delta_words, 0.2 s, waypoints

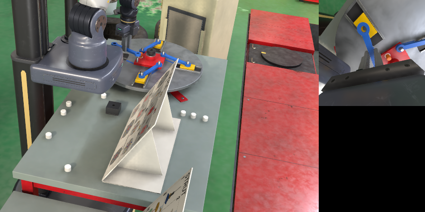R -63 898 1777, -1 100 0, 55 0 83, 15. Base. Camera 1011, 5 56 83, 100 -9 0

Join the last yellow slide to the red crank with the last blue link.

R down 3 close 15 B500500500
